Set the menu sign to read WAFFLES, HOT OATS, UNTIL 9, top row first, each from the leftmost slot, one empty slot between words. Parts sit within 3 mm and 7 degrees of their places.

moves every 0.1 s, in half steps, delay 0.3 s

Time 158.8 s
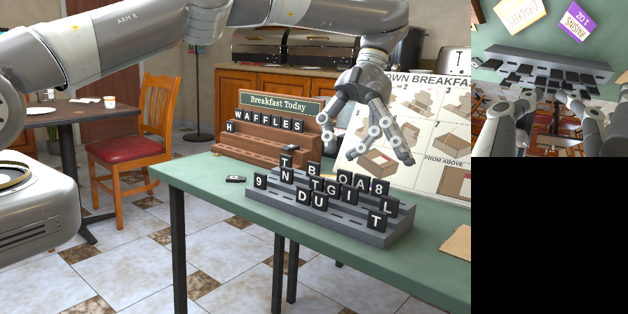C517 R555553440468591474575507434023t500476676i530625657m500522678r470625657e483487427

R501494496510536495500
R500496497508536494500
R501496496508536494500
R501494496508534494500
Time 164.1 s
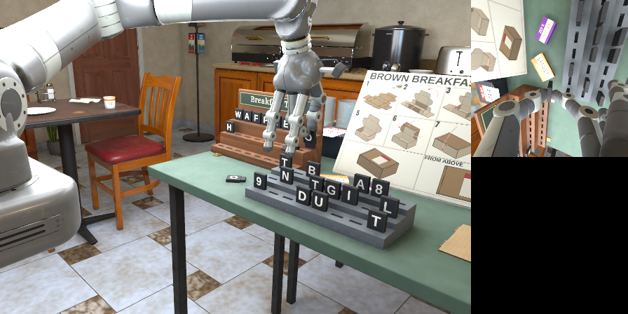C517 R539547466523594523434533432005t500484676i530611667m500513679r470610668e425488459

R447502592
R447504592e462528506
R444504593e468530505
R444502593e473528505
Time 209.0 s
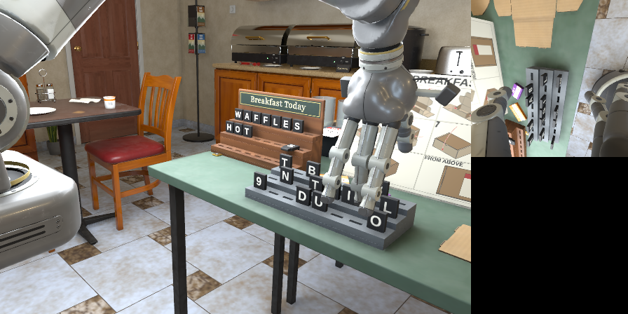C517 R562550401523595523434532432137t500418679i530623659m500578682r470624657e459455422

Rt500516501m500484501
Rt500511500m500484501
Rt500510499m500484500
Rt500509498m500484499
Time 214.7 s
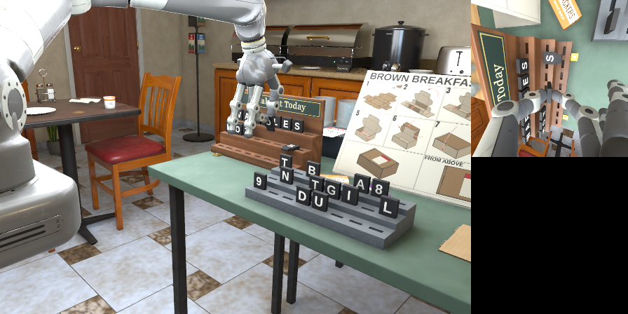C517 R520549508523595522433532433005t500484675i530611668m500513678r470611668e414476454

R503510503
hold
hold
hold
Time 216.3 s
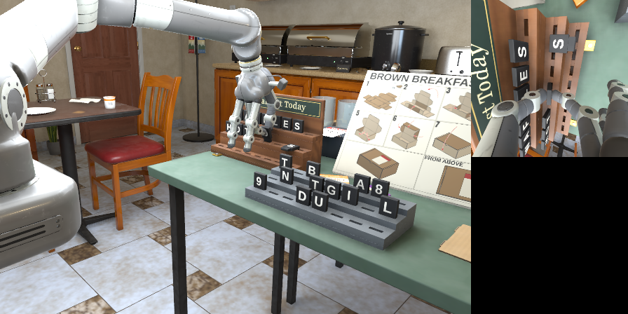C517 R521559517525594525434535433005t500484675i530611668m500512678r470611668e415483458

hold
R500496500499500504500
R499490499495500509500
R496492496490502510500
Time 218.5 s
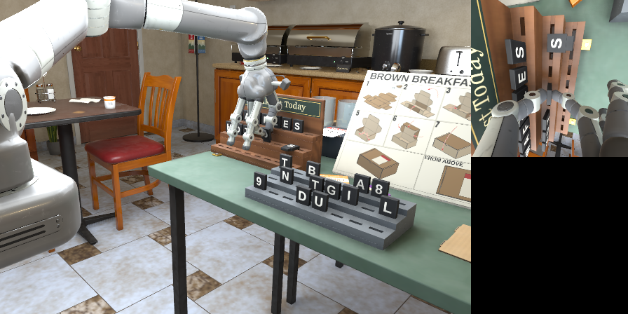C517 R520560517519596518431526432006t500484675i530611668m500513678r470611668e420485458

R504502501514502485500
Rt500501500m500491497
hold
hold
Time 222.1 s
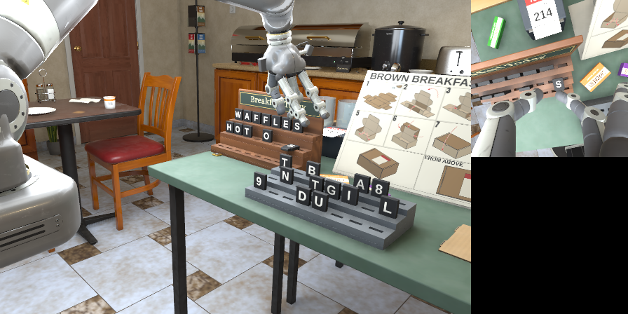C517 R533545503516597519548509413022t500476676i530623659m500522678r470623659e435466445

R514492491498484493500
R506496497500492497500
hold
hold
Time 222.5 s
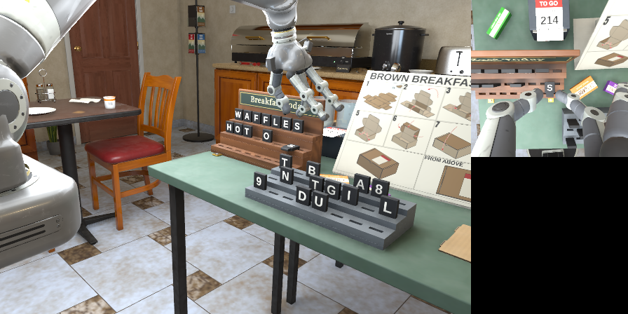C517 R537543500520596519568500426022t500476676i530623659m500522678r470623659e436463443

hold
hold
Rt500497502m500504502
Rt500482506m500520506
Rt500461507m500541506
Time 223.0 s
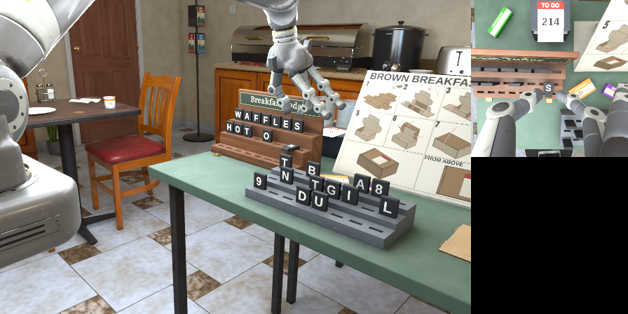C517 R538542500520596519569500428022t500476676i530623659m500522678r470623659e437463442

Rt500443501m500559499
Rt500448496m500549495
Rm500532494
Rt500482495m500514496
Rt500489496
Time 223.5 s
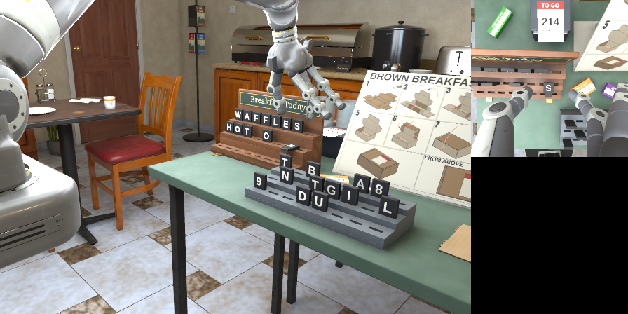C517 R538543500520596519569500428071t500454682i530623659m500548685r470623659e437463443

hold
Rt500496497m500501499
Rt500510503m500484505
Rt500513505
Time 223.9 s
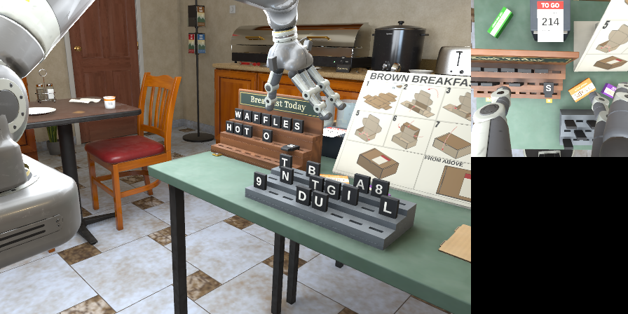C517 R538543500520596519569500428152t500411677i530623659m500590679r470623659e437463443

Rt500515506m500484505
Rt500512504m500484504
Rt500507502m500487503
Rm500489501
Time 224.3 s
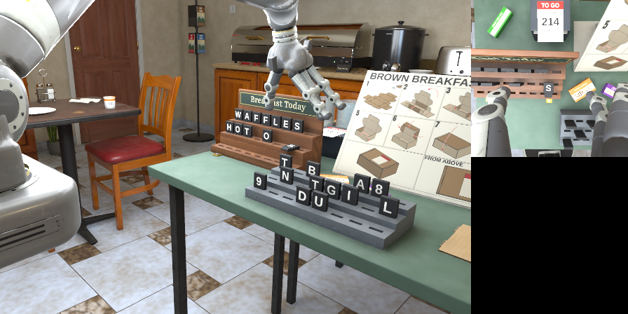C517 R538543500520596519569500428143t500414678i530623659m500580682r470623659e437463442

Rt500504500
Rt500504500m500495500
Rt500505500m500495499
Rt500506500m500494499
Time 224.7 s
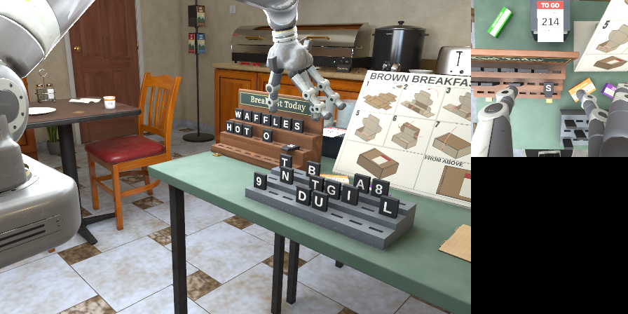C517 R538542500520596519569500428116t500425682i530623659m500564685r470623659e437463443

Rt500507500m500495499
Rt500507500m500494499
R500504500t500497494i500502498m500517494r500502498
R500512500t500503494m500512494
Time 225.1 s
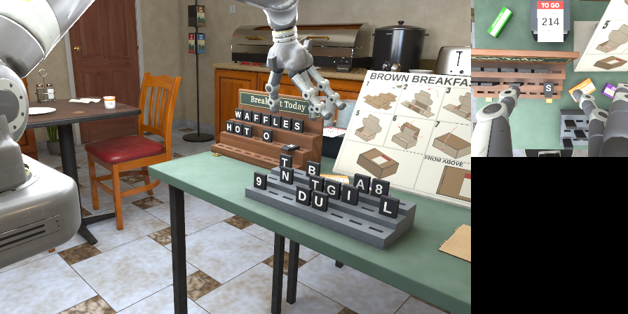C517 R538543500520596519569500428104t500430682i530623659m500557684r470623659e437463443

R500526500500498500500t500505495m500508495
R501544501500496500500t500510497m500496498
R503558500t500512498m500490499
R501566501500496500500t500510499m500489500e503526517
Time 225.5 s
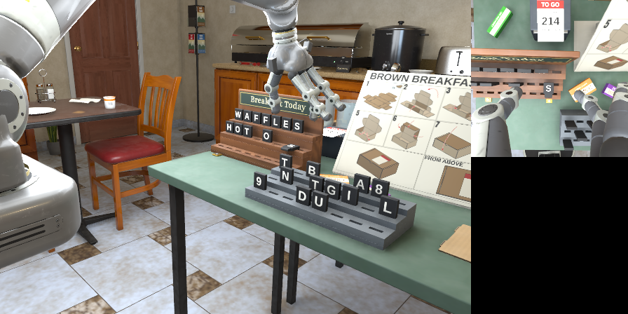C517 R538543500520596519569500428103t500434680i530622659m500560682r470622659e437463443

R501558501t500506500m500488500
R501540501499498499500m500488497
R501522499t500503500m500488492
R500510500t500508494m500488487
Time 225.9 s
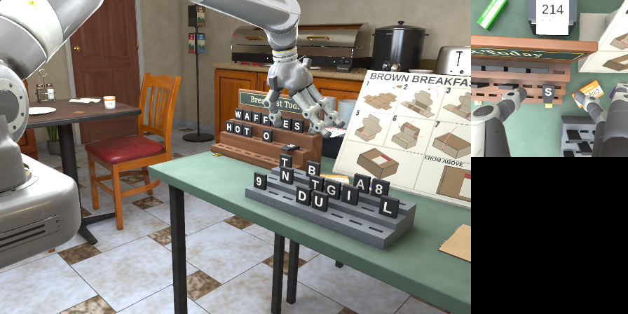C517 R538556500519596519571500430088t500445676i530622660m500557678r470622660e438467445

R500504500t500511489m500488485
Rt500512485m500496492
Rt500512486m500496494
Rt500508494m500499500
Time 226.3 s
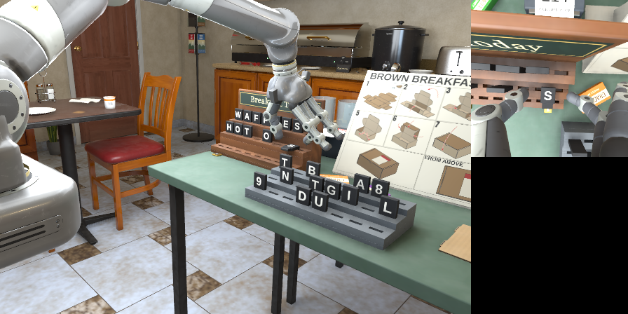C517 R538562500519596519572499430068t500450675i530622660m500541671r470622660e438470447

Rt500506503i500500499m500489497r500500499
Rt500496503i500503497m500498499r500503497
Rt500497498
R500504500t500498495
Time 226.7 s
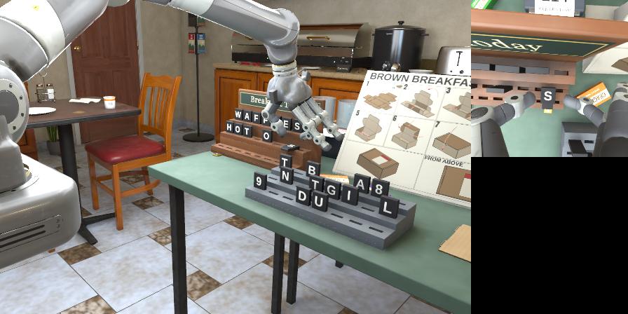C517 R538562500520596519572499430048t500463661i530622660m500534661r470622660e438470447

R497512500t500501496
R497522500t500502501i500502498m500493497r500502498
R499528499501502499500t500500501i500504497m500501500r500504496
R501528499t500502500i500503497m500496499r500503497
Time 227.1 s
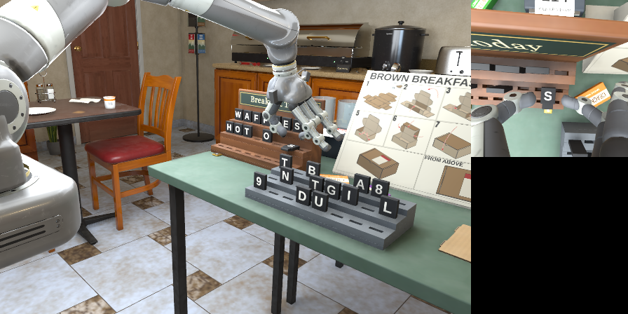C517 R538562500520596519572499430043t500464660i530621661m500531660r470620661e438470447

R500518500t500501499i500505496m500504501r500505496
R500510500i500502498
R499506499m500503501
Rr500504496
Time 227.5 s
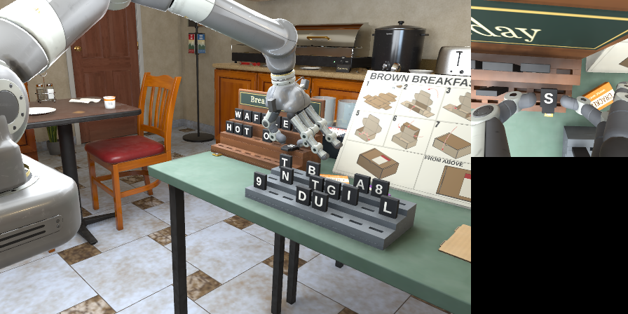C517 R538568500520596519571499430041t500465659i530622659m500530659r470620661e438472448

hold
hold
Rt500506500m500495500r500502498
Rr500503497
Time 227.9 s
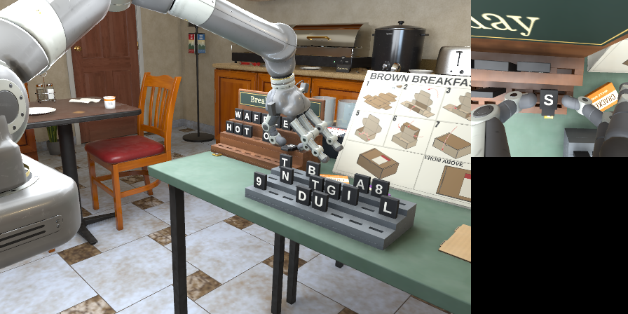C517 R538570500520596519571499430043t500466658i530624657m500532660r470623659e438472448

Rm500495500
Rt500504500m500495500
Rm500495500
Rt500502500m500495500
Rt500503500m500495500
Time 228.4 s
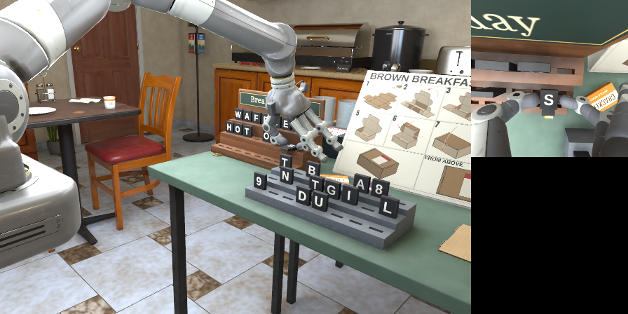C517 R538570500520596519571499430035t500470658i530624657m500528660r470621660e438472448

Rt500499499m500499499
R501502501t500501498i500495505m500497498r500501499
Ri500493506r500497502
Rt500503499i500493506m500496499r500496503
Ri500493506r500497503
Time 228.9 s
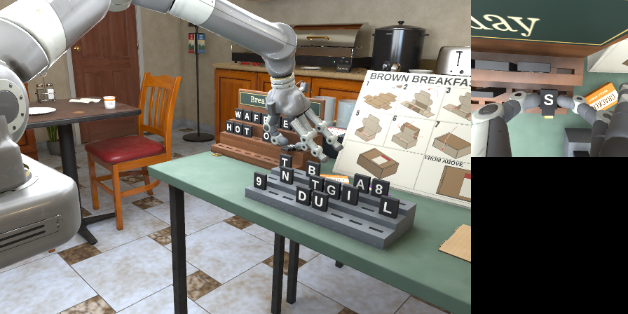C517 R538570500520596519571499430027t500473658i530624657m500523661r470621660e438472448

R500502500i500493505
Rm500496499r500501499
Ri500498502
Ri500496502r500498502
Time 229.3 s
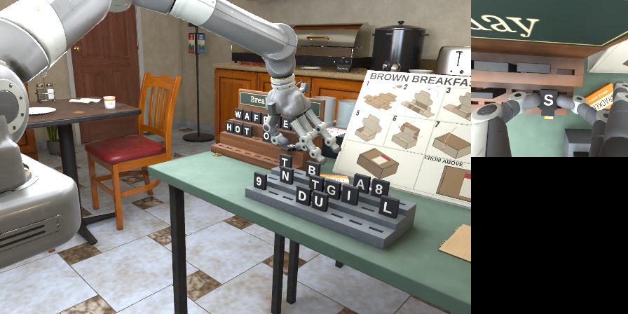C517 R538570500520596519571499430026t500473657i530617663m500523660r470613667e439472448

Rr500496502
hold
Ri500496502
Rr500495503
hold
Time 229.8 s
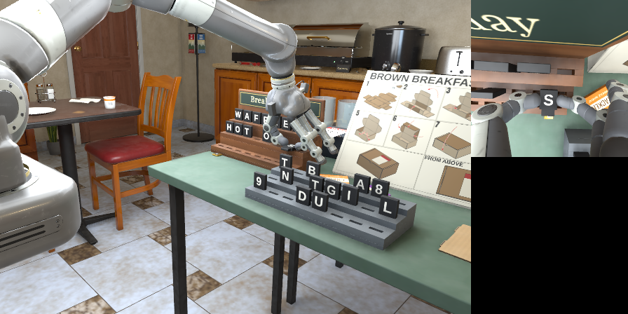C517 R538570500520596519571499430026t500473657i530609669m500522660r470611668e439472448

hold
hold
hold
hold
hold
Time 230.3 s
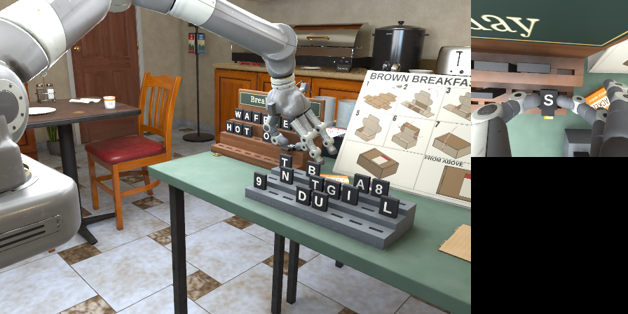C517 R538570500520596519571499430026t500473657i530606670m500522660r470606671e439472448

R500496500
R499492499
R497482497
R494474495t500503500m500497499
R491472492
R491478489m500496499
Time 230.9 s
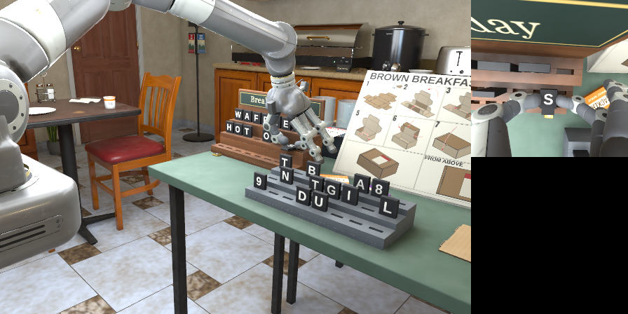C517 R538569500520596519571499430024t500473658i530606671m500521660r470606671e438472448

R496486493t500503499
R497492497
hold
hold
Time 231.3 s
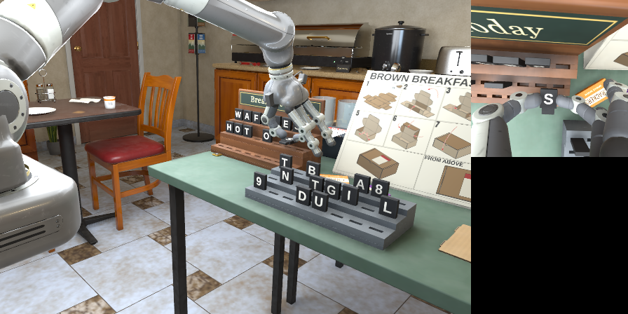C517 R536563498520596519571499430024t500474658i530606671m500521660r470606671e436468446

hold
R497500500499500501500
R489498500
R479498502499500501500
R469498504497500503500
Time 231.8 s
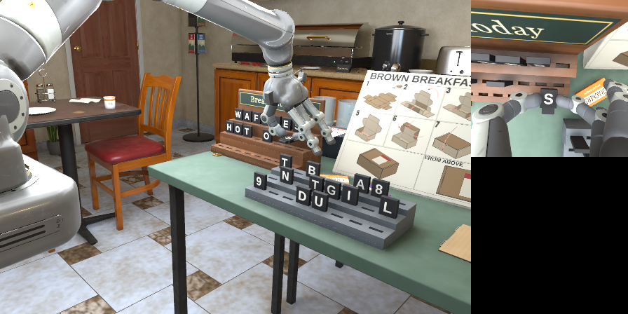C517 R536563498520596519571499430024t500474658i530606671m500521660r470606671e436467446

R458498504495500506500
R445498503492500509500
R434500501490500510500
R425504498488500513500
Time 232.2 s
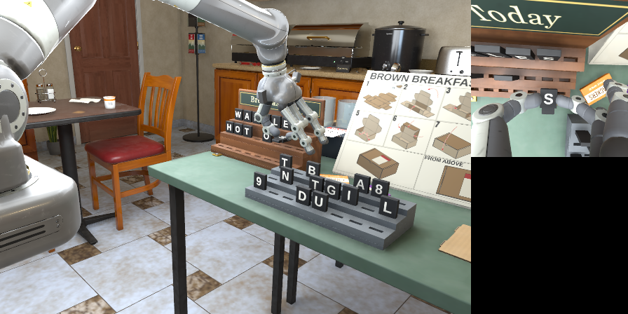C517 R532563499519597518571499430024t500474658i530606671m500521660r470606671e433466446

R419514493485500516500
R419526487485500516500
R434544485486500515500
R453560489488500513500e492528520
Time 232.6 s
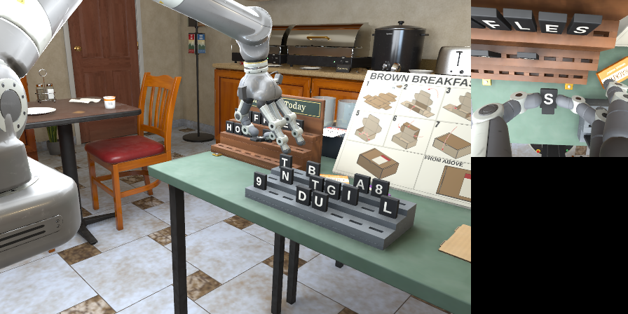C517 R515563498510599510571500430024t500474658i530606671m500521660r470606671e426465446

R474564492e499532521
R490554496e505524515
R497536497e506518511
R500522500
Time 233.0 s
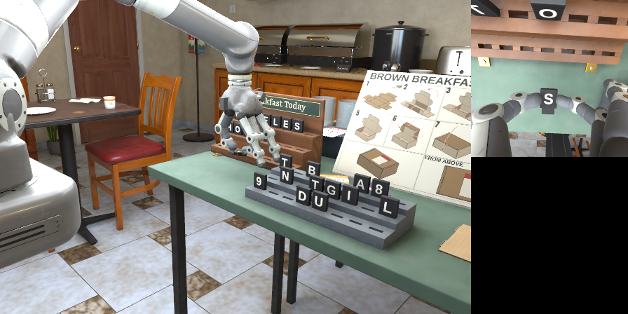C517 R501574496500600500571500430024t500474658i530606671m500521660r470606671e422467449

R500512500
R501504499
hold
R500500500
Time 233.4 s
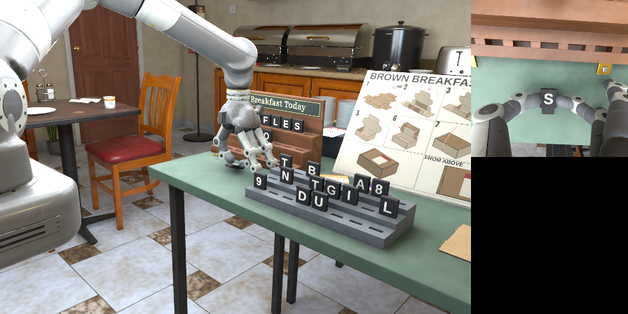C517 R501581495500600500571500430024t500474658i530606671m500521660r470606671e422471451

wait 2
R500502500t500502499m500497499
R500504500t500501500m500499500
Rt500499500m500501500
R501502501499500501500t500497500m500502500
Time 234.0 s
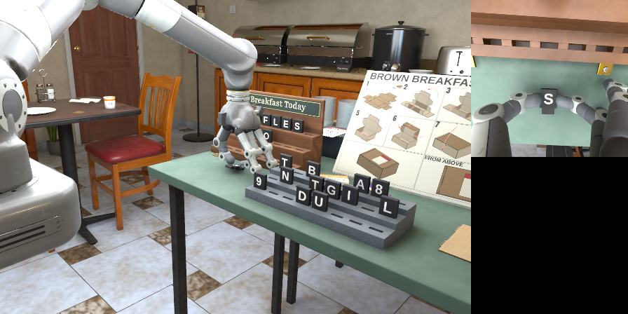C517 R501582495500600500571500430024t500474658i530606671m500521660r470606671e422472451

R503504503495500506500t500496500m500504500
R504504504490500510500t500495500m500505500
Rt500493500i500509494m500509500r500510494
R500502500499500504500i500512493r500514490
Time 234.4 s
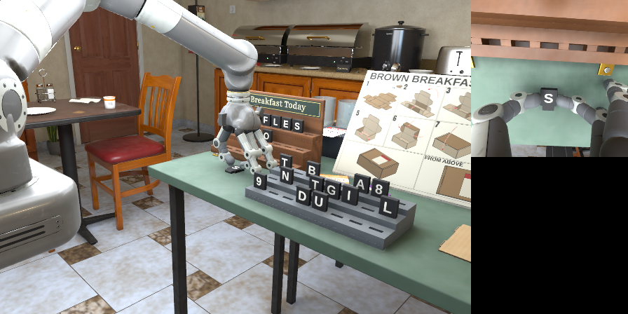C517 R501582495499600499571500430026t500473658i530606670m500522660r470606671e423472452

Ri500514490r500514489
Rt500498500i500513490r500510492
R500500500i500507494r500507494
hold
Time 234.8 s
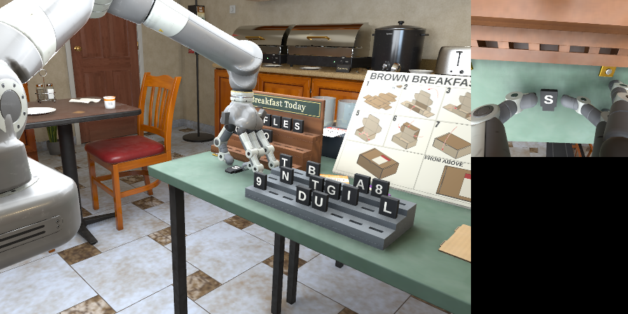C517 R501583496495600495571500429041t500467658i530615665m500531660r470615665e426475453

Ri500501499
R501504501500498500500r500504496
R503508503r500505496
R501506501500498500500
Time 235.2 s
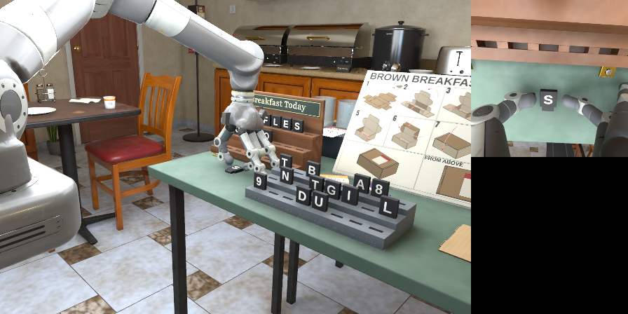C517 R501583496495600495571500429043t500465658i530624658m500532660r470621660e427475453

hold
Rr500501499
hold
Rt500506500m500495500
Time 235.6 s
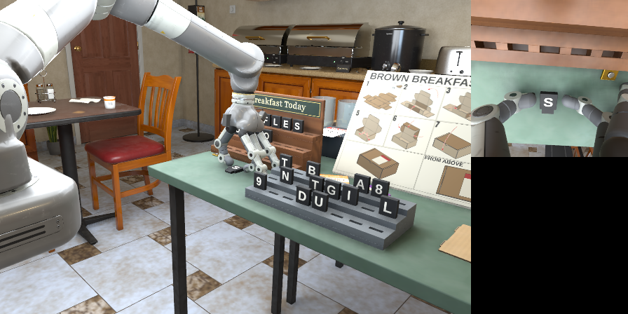C517 R501584496495600495572500431043t500465658i530624657m500532660r470624658e427476453

Rt500507500
Rm500495500
Rt500504500m500495500
Rt500503500m500495500
Rm500495500
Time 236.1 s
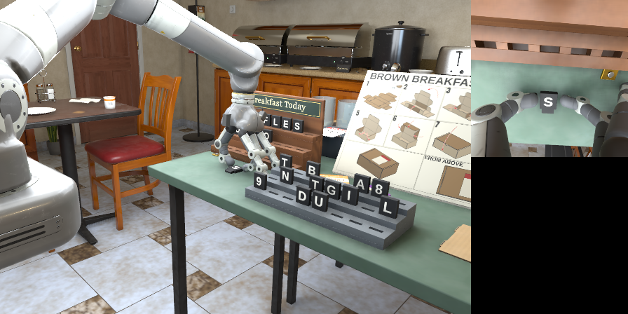C517 R501584496495600495572500431035t500470658i530624657m500528660r470625657e427476453

Rt500503500m500495500
Rt500500499m500499500
Ri500498501m500497498r500498501
R500502500t500501498i500493506m500496497r500495505
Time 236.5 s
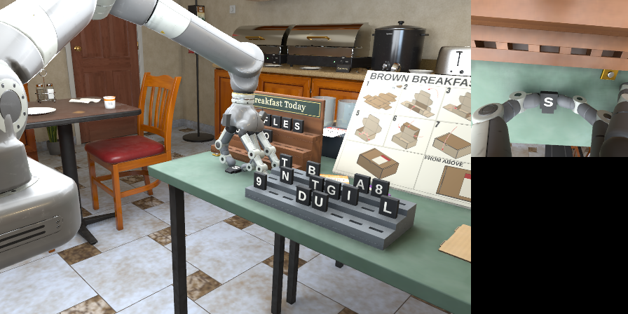C517 R501584496495600495572500430027t500473659i530624657m500523661r470625657e427476453

Rt500502499i500493506m500495498r500493506
Rt500503499i500492506r500492506
Ri500492506m500497500r500492506
Ri500492506r500492505
Ri500492505r500492505
Rt500503499i500492505m500497499r500492505
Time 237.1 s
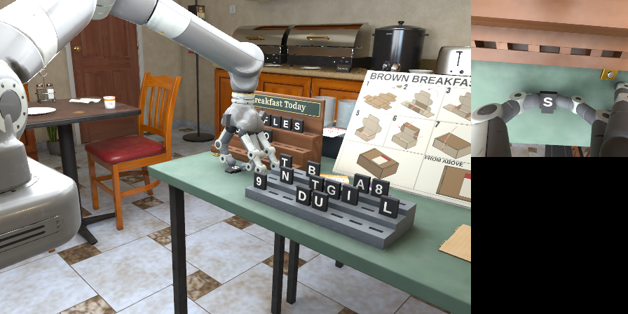C517 R501584496495600495572500430025t500473657i530618662m500521659r470618663e427476453

hold
Ri500493505m500496499
hold
hold
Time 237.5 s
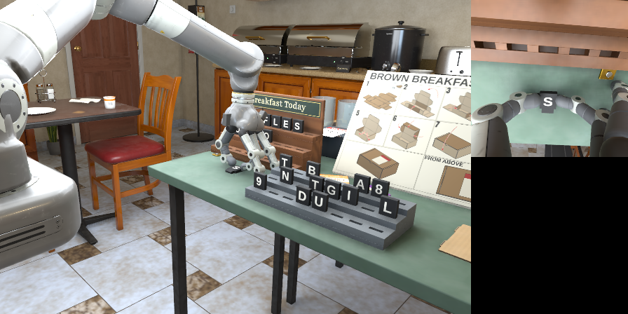C517 R502584496496600495572500430024t500473658i530614665m500521660r470609668e427476453

Ri500492505
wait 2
R499498501501500501500
R497494503
R496484502502498504500
R500476500
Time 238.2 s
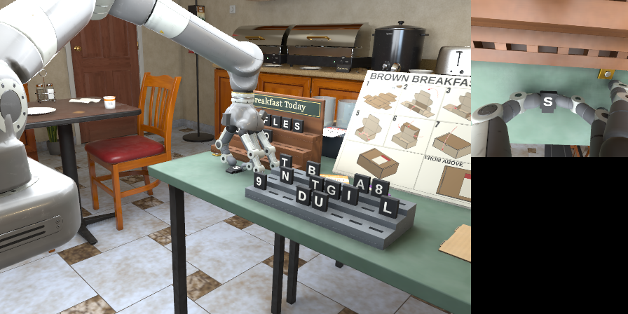C517 R502583496496600494572499430024t500473658i530612667m500521660r470607670e426476453

R501472499
R500476500
R500484500
R500492500
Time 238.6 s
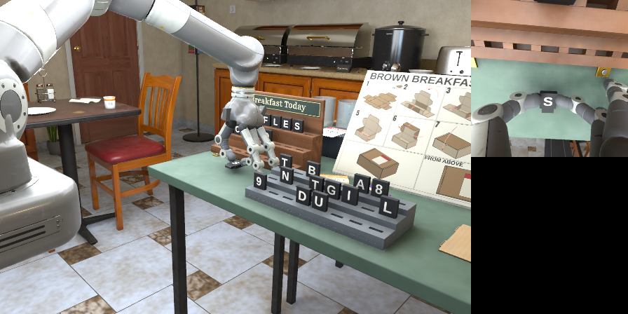C517 R502579496495600495572500431024t500473658i530606671m500521660r470606671e427474452

hold
hold
hold
R500494500501500499500
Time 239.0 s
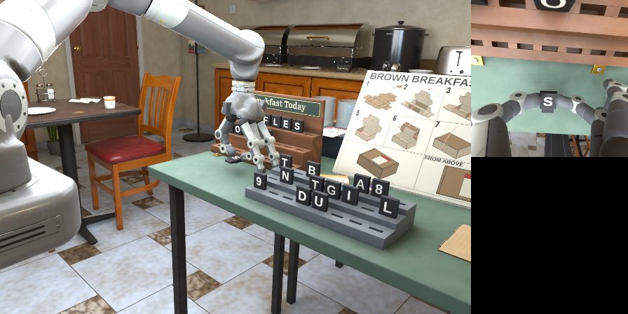C517 R501576496495600495572500431024t500473658i530606671m500521660r470606671e427472451

R500488500503502497500
R500476500507502493500
R501466499511500488500
R504456496516500482500
R507450496522500479500
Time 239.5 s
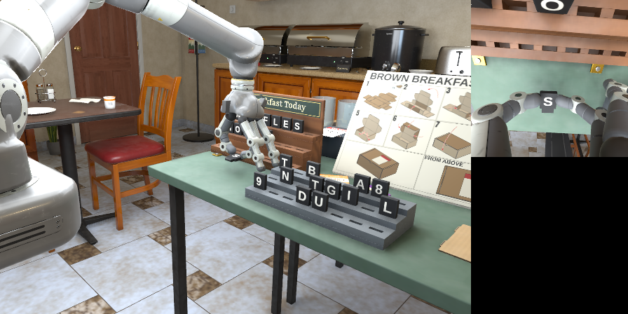C517 R502575496497600497572500430024t500473658i530606671m500521660r470606671e426471450

R513450495523500478500
R517456497523502475500
R524466498523502475500
R527472498523500475500
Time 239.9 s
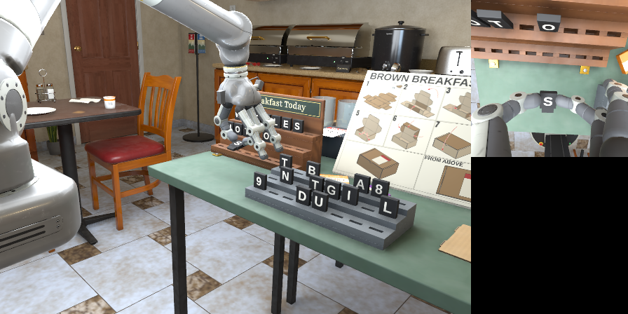C517 R503566496508599509572500430024t500473658i530605671m500521660r470606671e418461444

R531478496525500474500e486468465
R534482496525502474500e500468465
R535488497523502475500e523464458
R535494497523502478500e546460450
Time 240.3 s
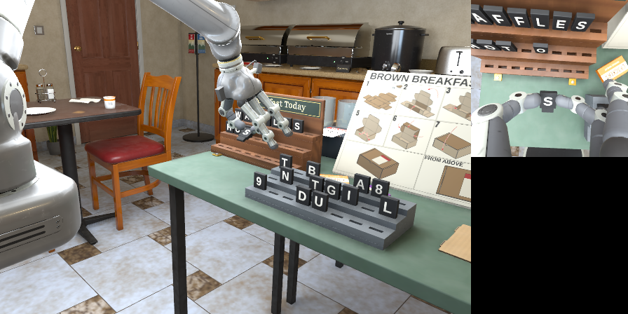C517 R509557496528592529572500430024t500473658i530605671m500521660r470606671e412451435

R527496500519500482500e551468454
R517498502512500487500e541478465
R511500500508500491500
R510500495505500494500
